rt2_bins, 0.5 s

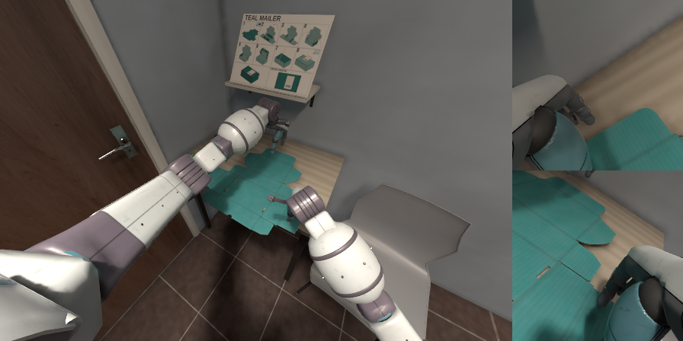R 632 1 803, 1 8 -100, 99 -13 0, 34, tips 21 20 153, 21 95 154, 9 54 93. L 963 141 876, -14 2 -99, -95 27 14, 68, tips 21 2 153, 21 -118 155, 8 -55 93. Base. Head 18 44. Camera 199 25 1423, 69 22 -69, 30 -95 0

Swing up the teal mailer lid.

0 128 128 128 128 128 128 166 129 127 128 128 129 128 128 128 128 132 126 128 128 126 129 110 128 128 128 128 128 128 128 128 128 128 128 128 128 128
